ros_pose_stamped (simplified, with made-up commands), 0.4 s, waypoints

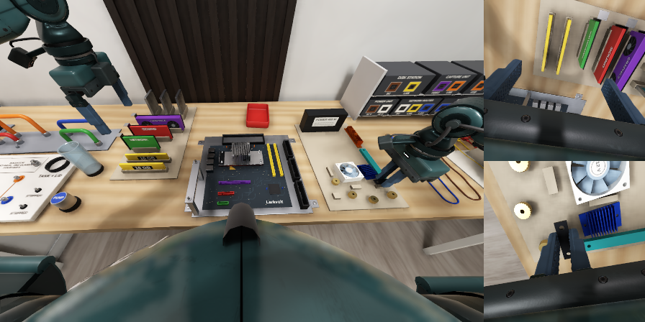R 358 -405 43, 0 0 -100, 100 6 0, 15. L 460 317 192, 0 0 -100, 100 3 0, 110. Base. Head 0 50. Camera 106 0 427, 64 0 -77, 0 -100 0
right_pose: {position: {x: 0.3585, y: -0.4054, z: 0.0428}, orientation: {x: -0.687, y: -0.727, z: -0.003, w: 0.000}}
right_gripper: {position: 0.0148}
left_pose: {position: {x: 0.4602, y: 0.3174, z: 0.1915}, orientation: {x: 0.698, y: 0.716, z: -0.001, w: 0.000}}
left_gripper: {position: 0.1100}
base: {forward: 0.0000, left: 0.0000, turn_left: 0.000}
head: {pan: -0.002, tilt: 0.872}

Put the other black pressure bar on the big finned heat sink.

right_pose: {position: {x: 0.3872, y: -0.3017, z: 0.0663}, orientation: {x: -0.503, y: -0.864, z: -0.001, w: -0.001}}
right_gripper: {position: 0.0094}
left_pose: {position: {x: 0.4603, y: 0.3174, z: 0.1915}, orientation: {x: 0.698, y: 0.716, z: -0.001, w: 0.000}}
base: {forward: -0.0003, left: -0.0001, turn_left: 0.000}
